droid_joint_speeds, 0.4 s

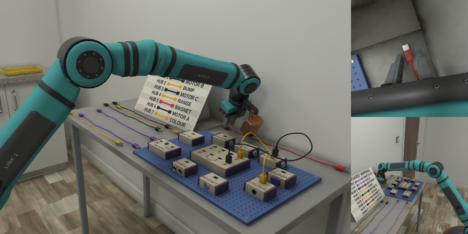R joints 39 37 68 31 70 77, 882 -521 791, 40 29 -87, 79 -60 16, 25. Camera -285 -760 1199, 88 35 -31, 37 -93 0

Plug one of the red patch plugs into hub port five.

[0.00, 0.00, 0.01, 0.00, -0.01, -0.01, 0.78]
